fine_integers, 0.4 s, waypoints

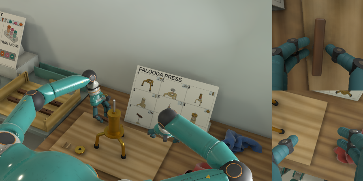R 458 -208 216, 49 17 -86, 32 -95 0, 70, tips 0 -44 146, 12 43 147, -12 43 147. L 619 168 41, -4 -35 -94, -99 10 0, 28, tips 0 23 145, 12 -22 147, -12 -22 147. Base. Camera -485 -483 1160, 74 32 -59, 43 -90 4
45823,-20826,21560,-29048,-4786,-8078,6962,0,-4395,14566,1152,4270,14678,-1151,4284,14654,61896,16825,4092,19132,-21179,3458,2774,0,2269,14505,1151,-2193,14654,-1151,-2236,14711,0,0,0

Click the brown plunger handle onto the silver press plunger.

45825,-20826,21559,-29049,-4786,-8077,7022,0,-4448,14555,1151,4306,14679,-1152,4320,14655,61805,16765,4099,18738,-21481,3384,1794,0,1869,14505,1151,-1693,14654,-1151,-1636,14611,-4,18,0
